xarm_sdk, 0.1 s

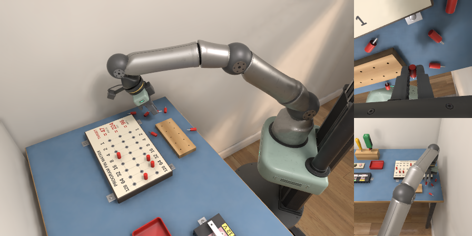R 572 224 881, -38 -24 -89, 54 -84 0, 10. Base. Camera 299 847 1499, 20 -69 -70, -95 -31 3
arm.set_servo_cartesian([572.3, 223.7, 881.0, -179.9, 26.7, 32.9])
arm.set_gripper_position(80)
base.move(0.0, 0.0, 0.0)

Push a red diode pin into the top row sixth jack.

arm.set_servo_cartesian([578.6, 253.4, 910.6, -179.8, 13.7, 40.3])
arm.set_gripper_position(3)
base.move(-0.1, 0.1, 0.0)
